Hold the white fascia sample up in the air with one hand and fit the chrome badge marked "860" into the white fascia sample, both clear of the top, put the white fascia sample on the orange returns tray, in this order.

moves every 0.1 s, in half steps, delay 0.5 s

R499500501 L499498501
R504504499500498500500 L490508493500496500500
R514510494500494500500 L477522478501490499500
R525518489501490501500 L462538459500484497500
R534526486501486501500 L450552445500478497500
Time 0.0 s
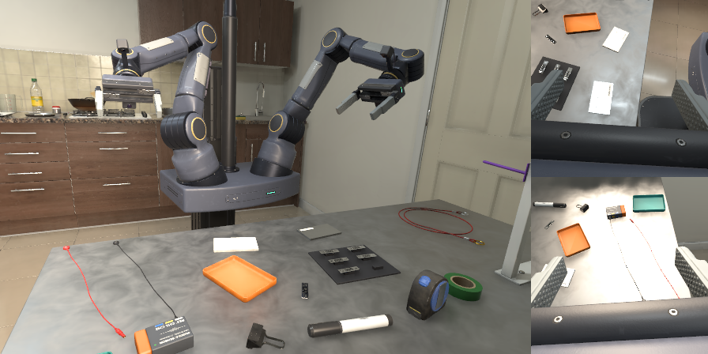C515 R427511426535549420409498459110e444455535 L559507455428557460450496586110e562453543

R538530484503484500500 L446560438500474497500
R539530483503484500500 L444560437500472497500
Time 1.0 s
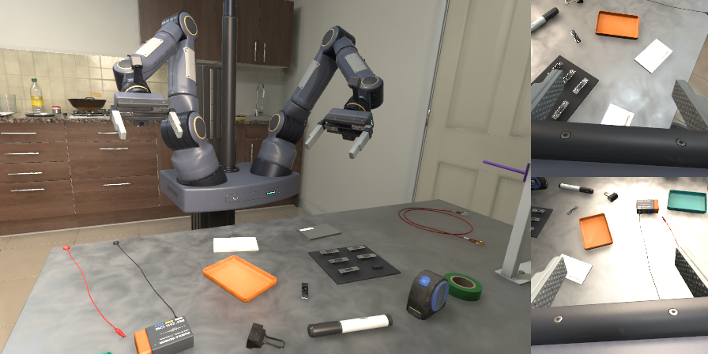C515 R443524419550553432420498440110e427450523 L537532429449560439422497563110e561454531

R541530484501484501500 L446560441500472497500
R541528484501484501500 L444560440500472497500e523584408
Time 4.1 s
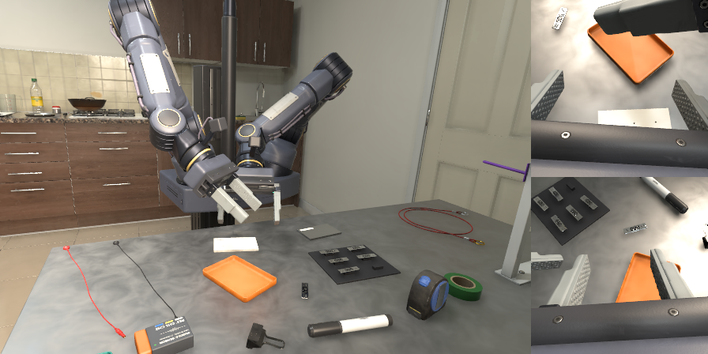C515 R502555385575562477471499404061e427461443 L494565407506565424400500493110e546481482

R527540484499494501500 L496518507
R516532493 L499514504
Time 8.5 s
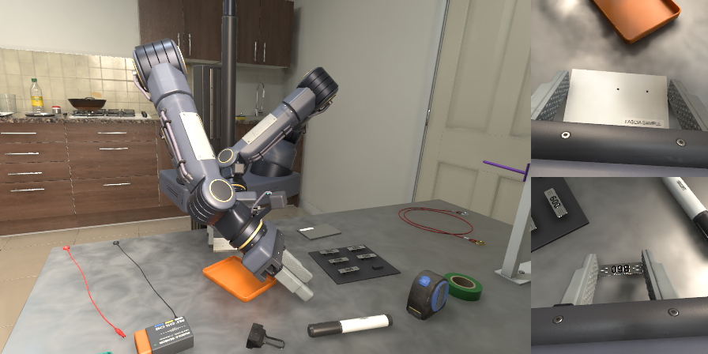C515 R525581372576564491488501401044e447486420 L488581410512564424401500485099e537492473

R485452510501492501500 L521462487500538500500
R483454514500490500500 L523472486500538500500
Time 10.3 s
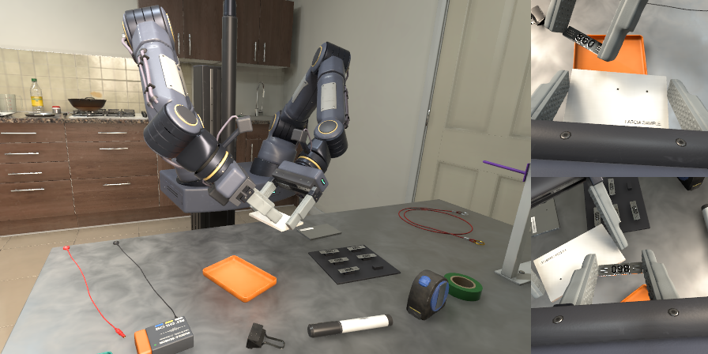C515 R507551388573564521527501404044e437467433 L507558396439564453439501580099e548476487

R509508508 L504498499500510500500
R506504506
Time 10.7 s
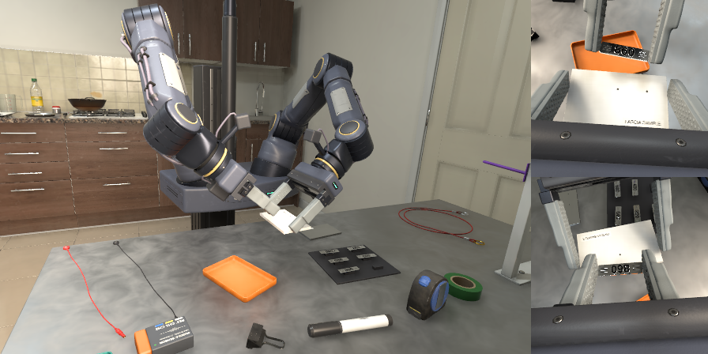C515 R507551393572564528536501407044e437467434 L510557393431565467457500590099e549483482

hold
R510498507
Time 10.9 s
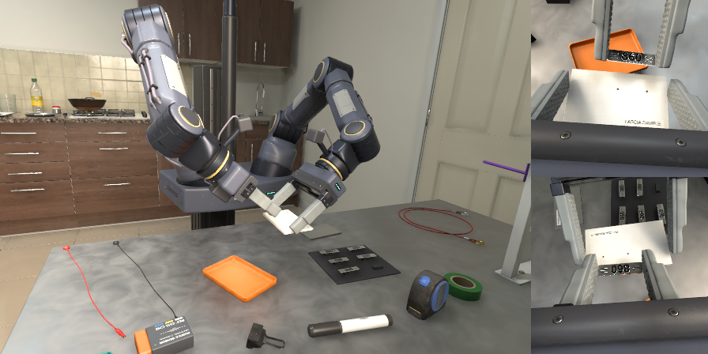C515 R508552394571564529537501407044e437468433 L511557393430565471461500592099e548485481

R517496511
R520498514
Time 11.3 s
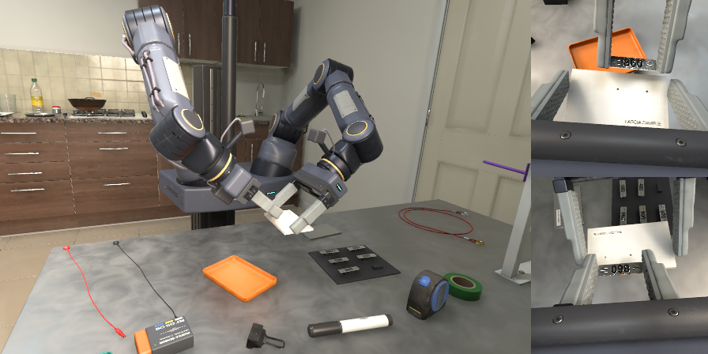C515 R508553394571564529537501407044e437468433 L511557393429565471462500593099e549485480

R507508507500500497500
R503508503
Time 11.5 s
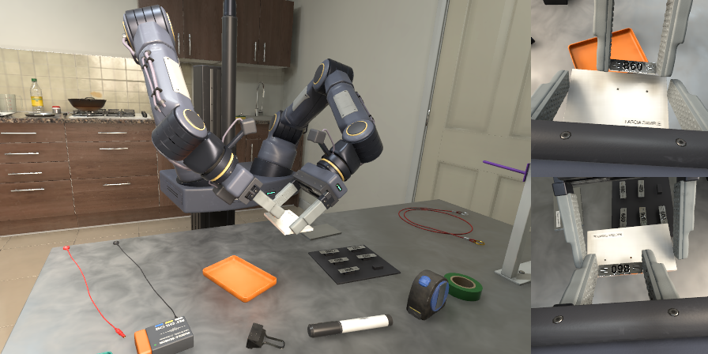C515 R510553395571564529537501407044e438467433 L511557393429565471462500593099e548485480

R500506503500500500500
R500504503
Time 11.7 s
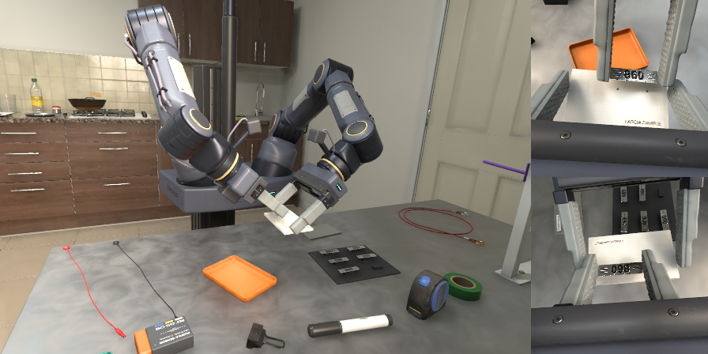C515 R512553396571564529537501407044e439467434 L511557393429565471462500593099e549485480

R500504503
R500504500
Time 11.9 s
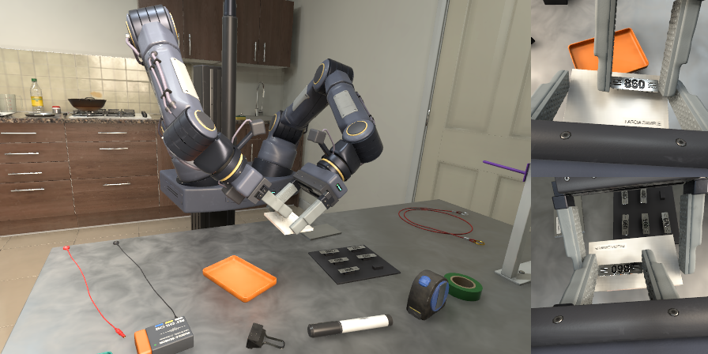C515 R513554397572563529537500407044e439468433 L511557393429565471462500593099e548485480

R501502499
R504500501
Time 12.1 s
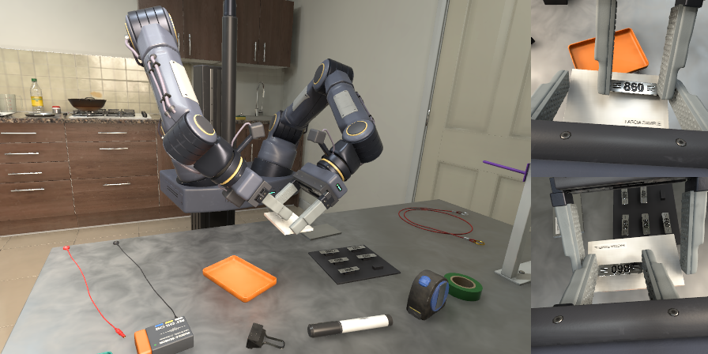C515 R513555397572563529537501407044e439468433 L511557393429565471462500593099e548485480

R504498504
R501498507
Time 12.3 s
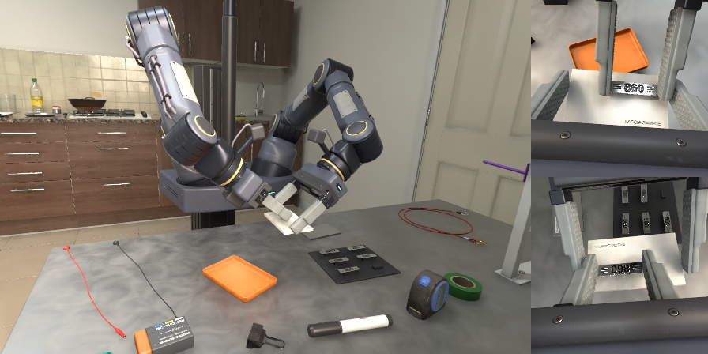C515 R513555397572563529537501407044e439468432 L511557393429565471462500593099e548485480

R499500507
R496500504
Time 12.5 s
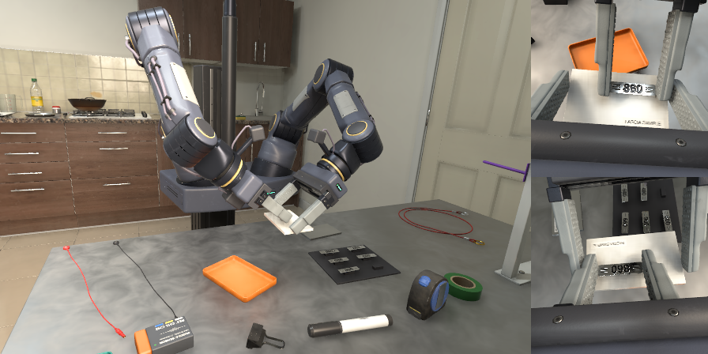C515 R513556397572563529537501407044e439469432 L511557392430565471462500593099e548485480

R496500501
R497500500
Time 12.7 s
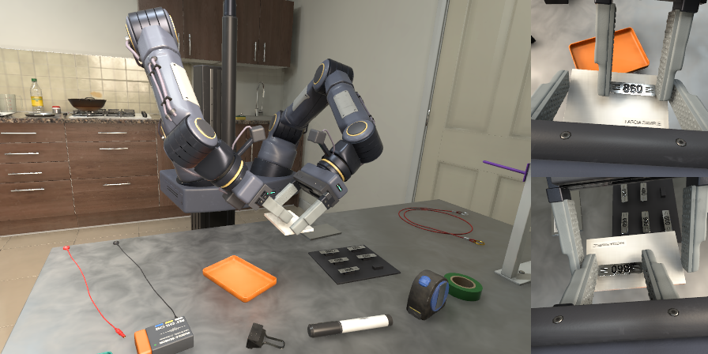C515 R513556397572563529537501407044e439469432 L511557393430565471462500593099e548485480

R500502497
R503502500
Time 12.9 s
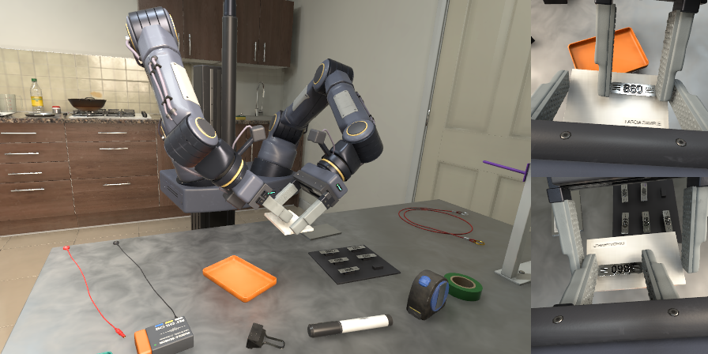C515 R513556397572563529537501407044e439469432 L511557393429565471463500593099e548485480

R503502503
hold
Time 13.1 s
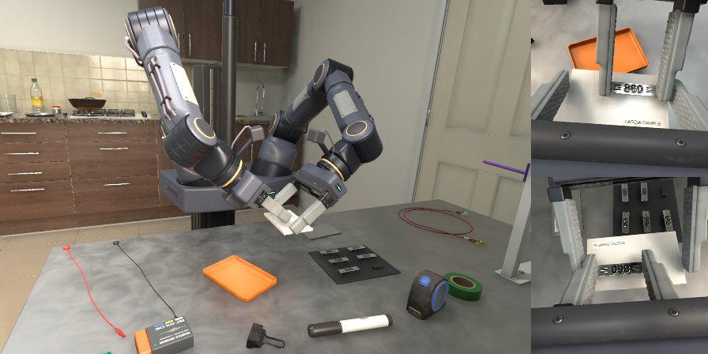C515 R513556397572563529537500407044e439469432 L511557393429565471463500593099e548485480

hold
R500500503500500500510
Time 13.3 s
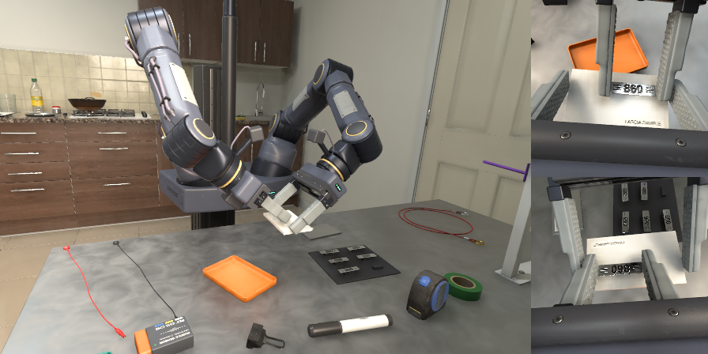C515 R513556397572563529537501407044e439469432 L511557392429565471462500593099e548485480

R500500503500500500504
hold
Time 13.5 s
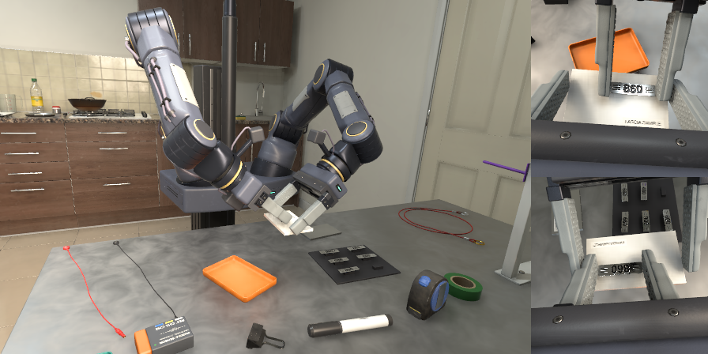C515 R513556397572563529537501407044e439469432 L511558392430565471462500593099e548485480

hold
L501496501499500501500
R500494503
R500484503
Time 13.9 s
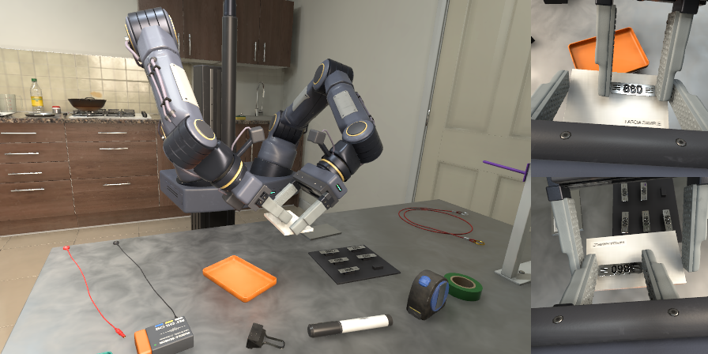C515 R513556397572563529537500407044e439469432 L511557393430565471462500593099e548485480

R494474500
R484468496 L500500503
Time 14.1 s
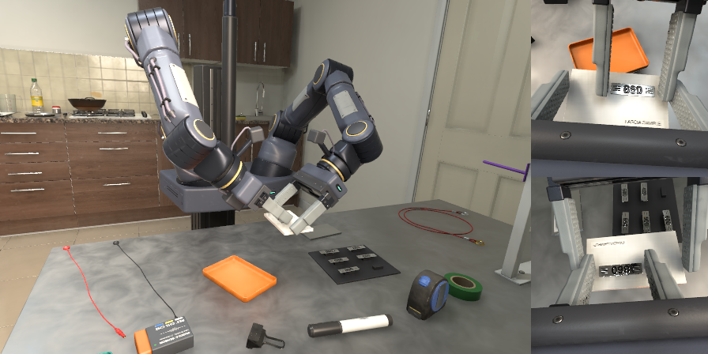C515 R513556397572563529537500407048e439469432 L511557393429565472463500593099e548485480

R473462490 L487506493499492499500
R462456485 L473512482499482499500
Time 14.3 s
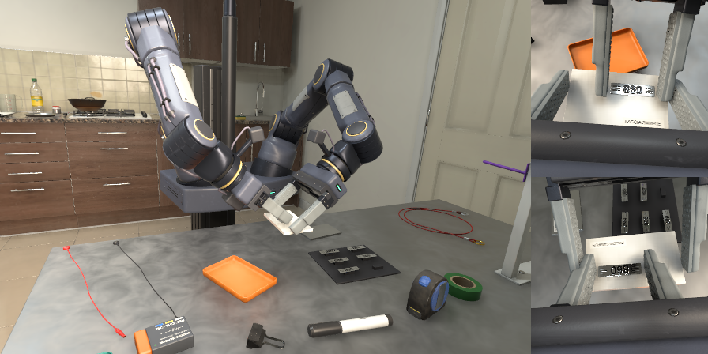C515 R513556397572563529537500407048e439469432 L511557393429564471463500593099e549485480

R449450478 L457518469496474499500
R440446472500500500522 L449524464494468497500
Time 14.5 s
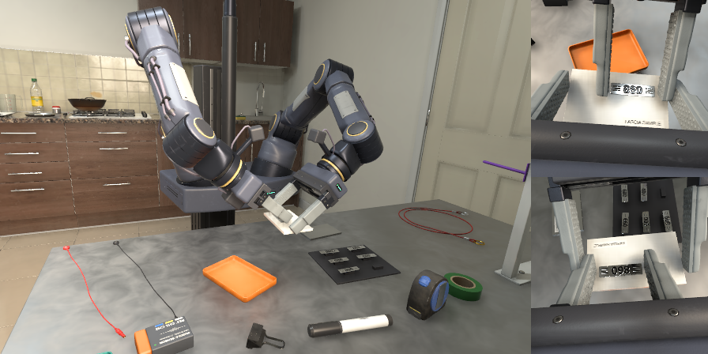C515 R513554397572563529537501407048e438468433 L511557392429564471463500593099e549485480

R435448469 L443530461494466497500
R435452469 L446532461494466497500
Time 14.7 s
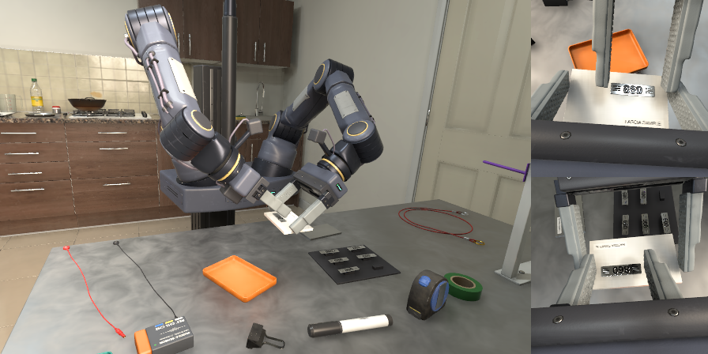C515 R510551396572563529537501407048e437466435 L511557392429564471462500592099e548485480

R436454471 L453536465494468497500
R440460472 L464534473494474497500
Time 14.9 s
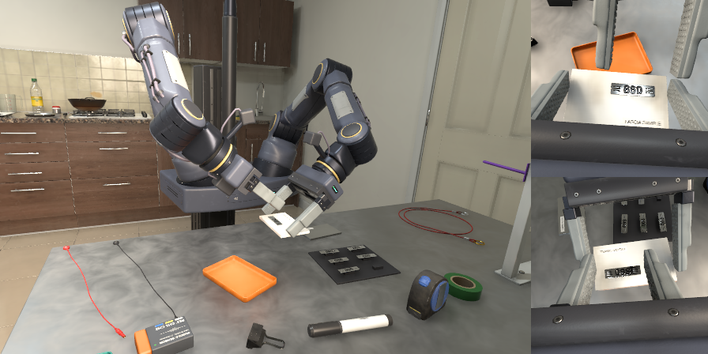C515 R506546394572563529537501407048e435465436 L507559389432564465455501589099e545485480

R450468476 L476534485497484497500
R463478483 L486528492499492499500
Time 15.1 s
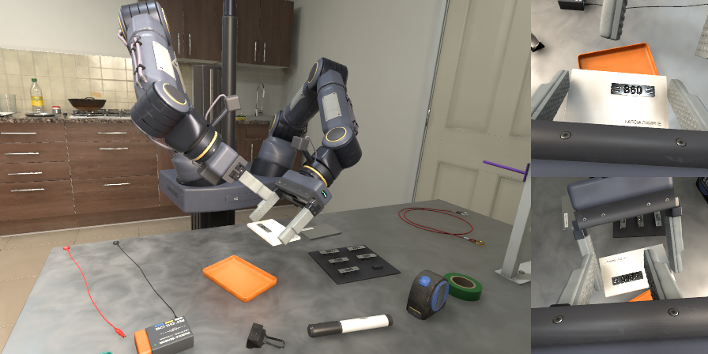C515 R499540390572563529537500407048e432464438 L501562385438564456444503583099e541485478

R480486492 L496516499
L501504501499498501500
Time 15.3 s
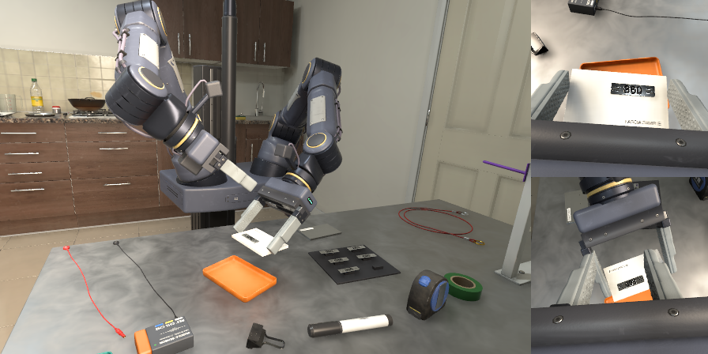C515 R492535386572563529537501407058e430464438 L495566380444564447434505575099e537486476

hold
L500498503500500500500
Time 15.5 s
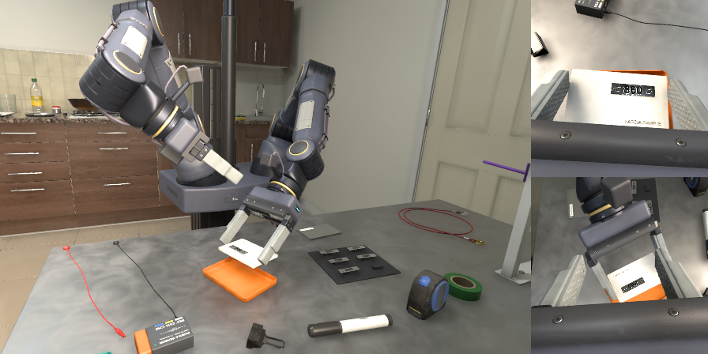C515 R485531383572563529537501407070e429464438 L491570378450564442428507570099e534488475

hold
hold
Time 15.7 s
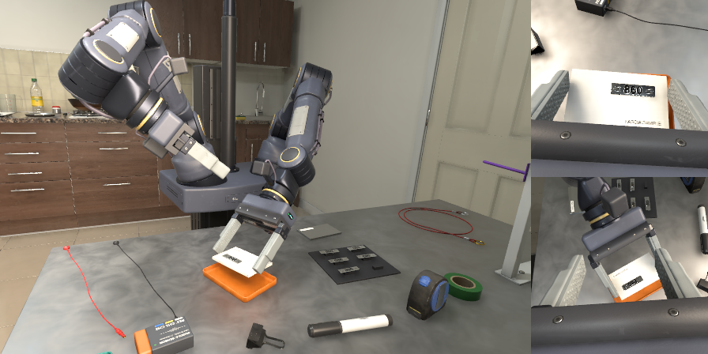C515 R482529381572563529537501407070e428465437 L490573377451564441427507568099e534490474

L500498503
hold
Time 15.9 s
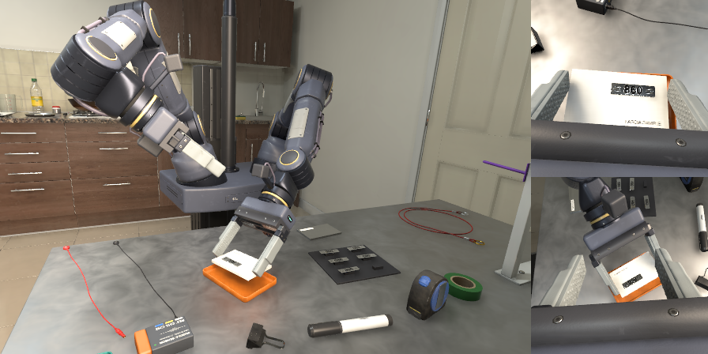C515 R481529381572563529537501407070e428465437 L490573377451563440426507567099e534490474

hold
R501498504
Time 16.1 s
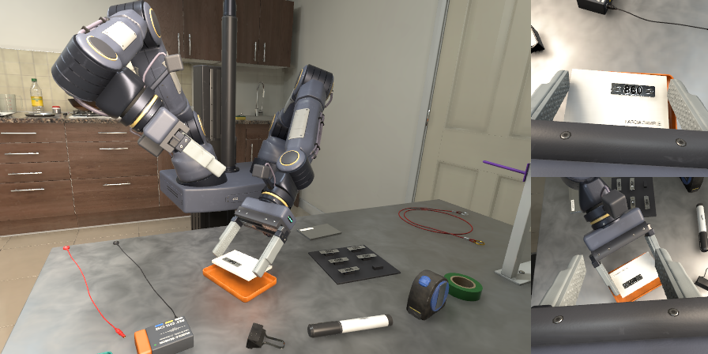C515 R482529381572563529537501407070e428465437 L490573377451564440427507567099e534490474

hold
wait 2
L500506503
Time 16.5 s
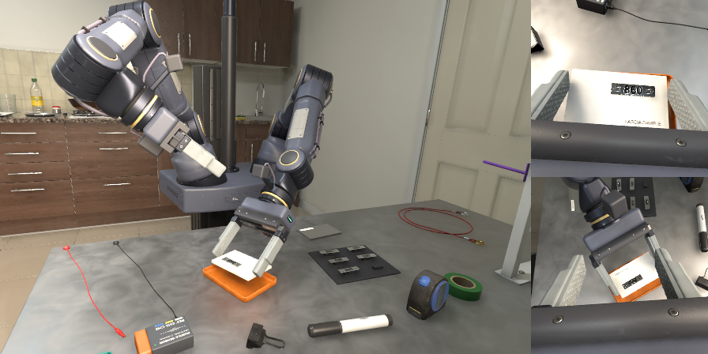C515 R482529381572563529537501407070e428465437 L490573377451564440427507568099e534490474

L500514503
L501518501
L501516501
L500514503
L501510504
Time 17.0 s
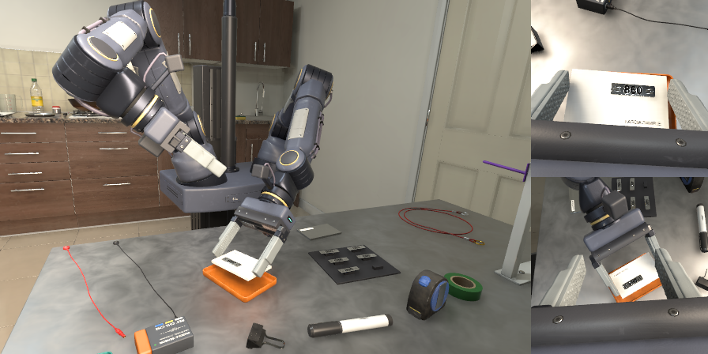C515 R482529381572563529537501407070e428465437 L490574377451564440427507568099e534490474

L503506503
L500504503
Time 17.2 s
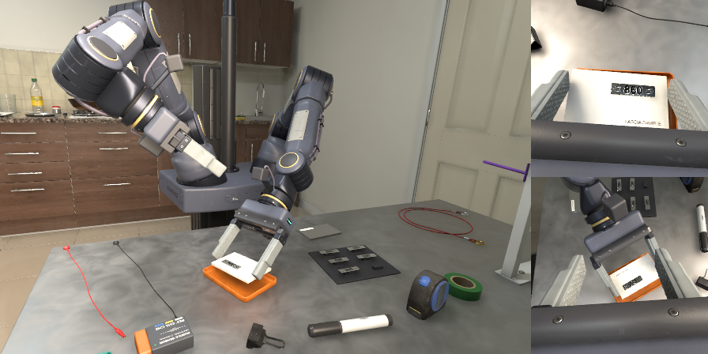C515 R482529381572563529537501407070e428465437 L490576377451564440427507568099e535492473

hold
hold
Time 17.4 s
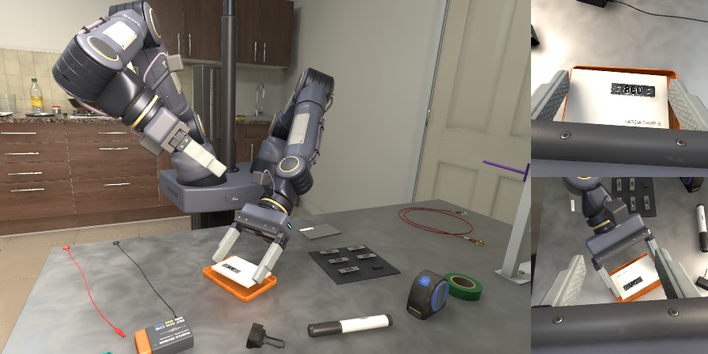C515 R482529381572563529537501407070e428465437 L490578377451564440427507568099e535493473

hold
L501498501500500500510
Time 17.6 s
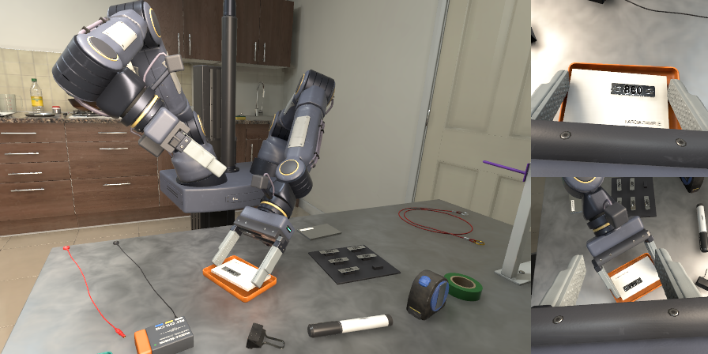C515 R482529381572563529537501407070e428465437 L490579377451564440427507567099e536494472

L501498501500500500504
hold
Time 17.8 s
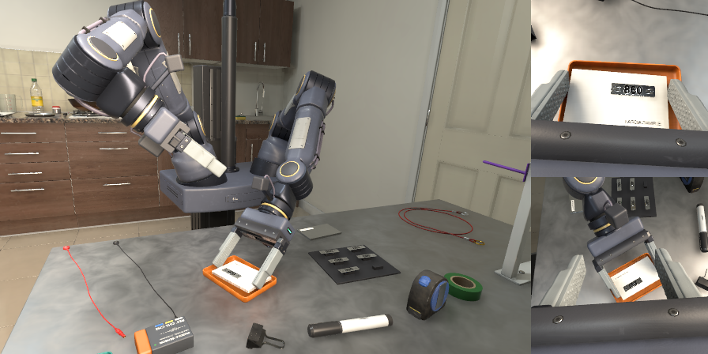C515 R482529381572563529537501407070e428465437 L490579377451564440427507567099e536494472

L500498503
hold
hold
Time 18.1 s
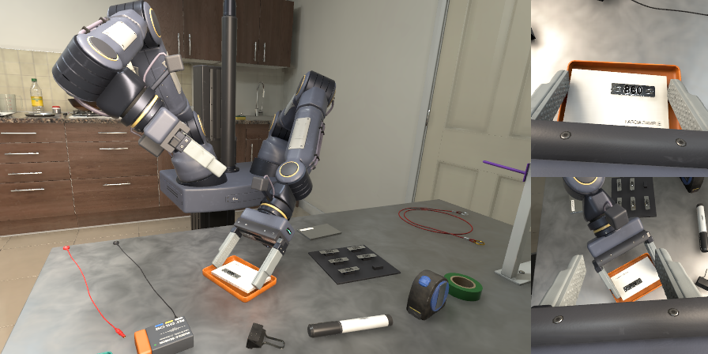C515 R482529381572563529537501407070e428465437 L490579377451564440427507567099e536494472

hold
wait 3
L500492503
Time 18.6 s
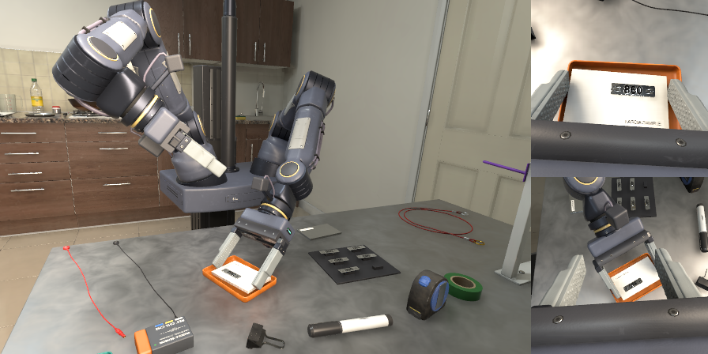C515 R482529381572563529537501407070e428465437 L490579377451564440427507567099e535494472

L500482503
L501468504
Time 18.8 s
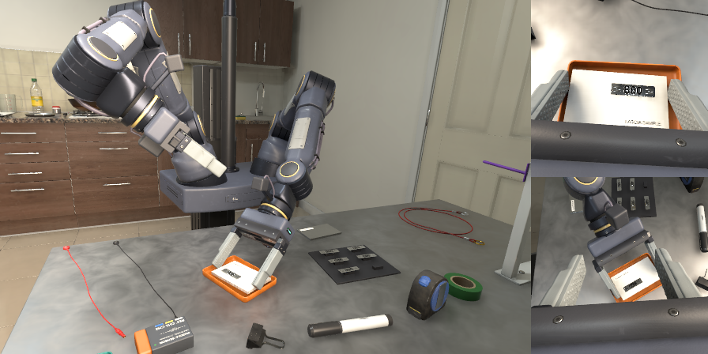C515 R482529381572563529537501407070e428465437 L490579377451564440427507567103e536494472

L504458507
L513448515500500500507
L523438528
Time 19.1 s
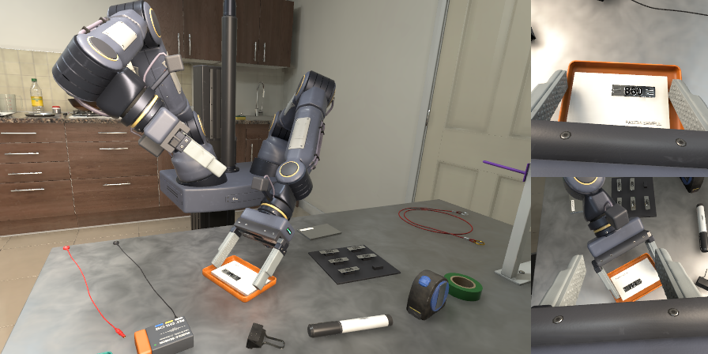C515 R482529381572563529537501407070e428465437 L490579377451564440427507567103e535494472

L534436539
L541444546
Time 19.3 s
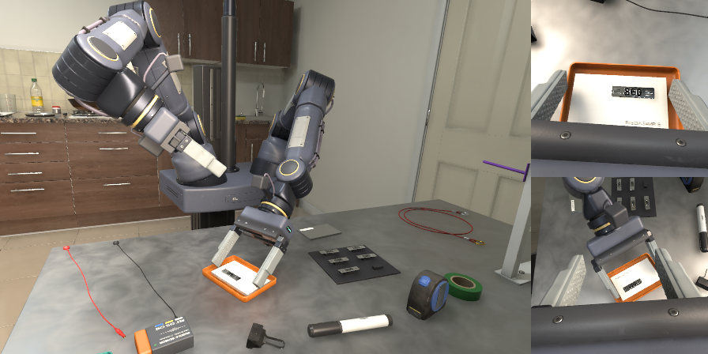C515 R482529381572563529537501407070e428465437 L490577377451564440427507567103e535492473

L538460544
L533470538
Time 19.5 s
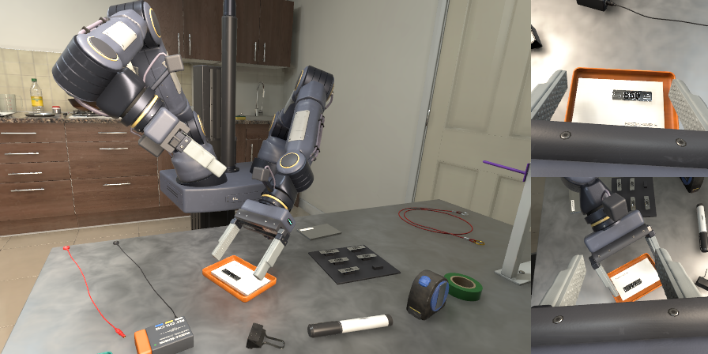C515 R482529381572563529537501407070e428465437 L491572377451564440427507567103e535487475

L521482527
L510492513
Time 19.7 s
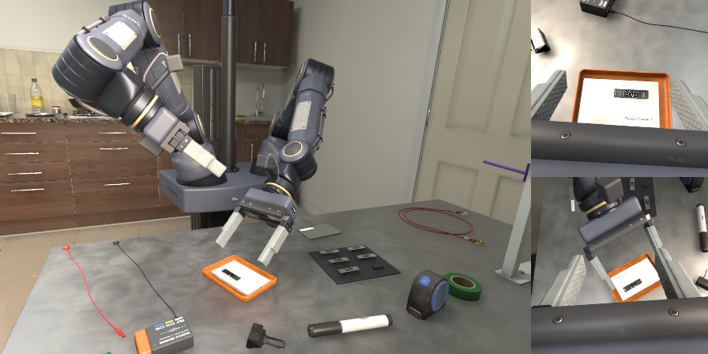C515 R482529381572563529537501407070e428465437 L494565381451564440426507567110e537481480

hold
hold
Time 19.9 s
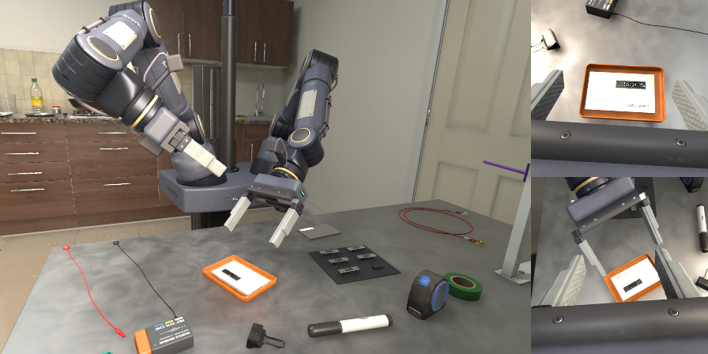C515 R482529381572563529537501407070e428465437 L498560385451563440426507567110e541476484

hold
hold
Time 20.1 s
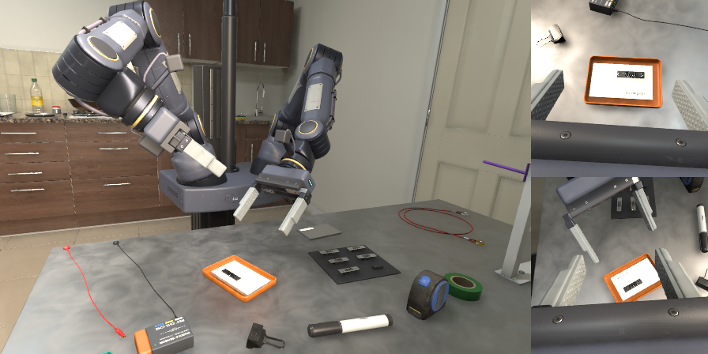C515 R482529381572563529537501407070e428465437 L501557389451563440426507567110e543474487

hold
hold
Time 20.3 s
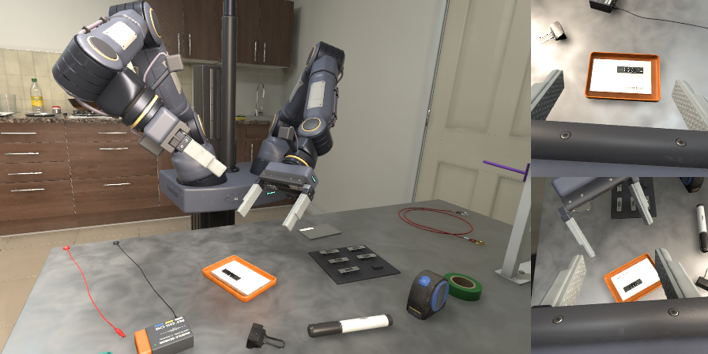C515 R482529381572563529537501407070e428465437 L502557390451564440427507567110e543473487

hold
hold
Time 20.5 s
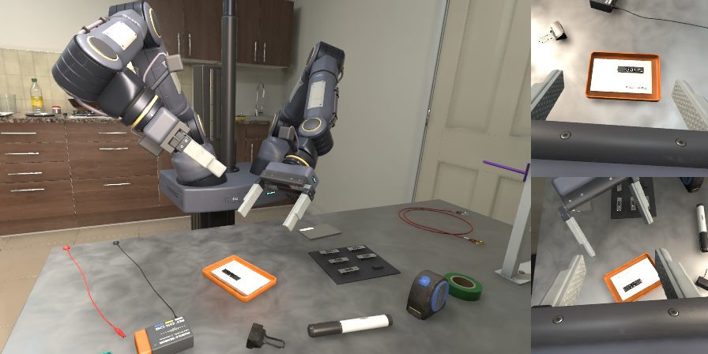C515 R482529381572563529537501407070e428465437 L502557390451564440427507567110e543473487

hold
hold
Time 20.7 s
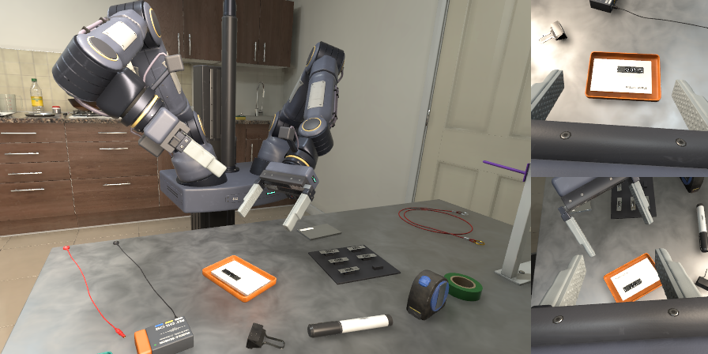C515 R482529381572563529537501407070e428465437 L502557390451564440427507567110e543473487

hold
hold
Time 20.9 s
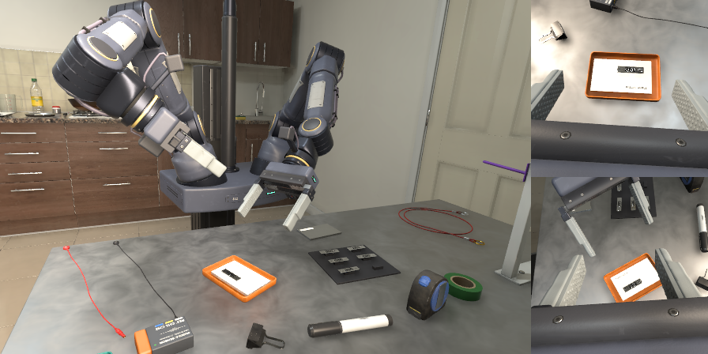C515 R482529381572563529537501407070e428465437 L502557390451564440427507567110e543473487

hold
hold
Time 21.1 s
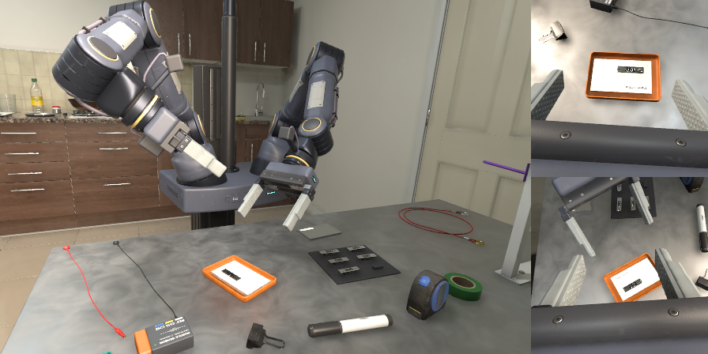C515 R482529381572563529537501407070e428465437 L502557390451564440427507567110e543473487

done
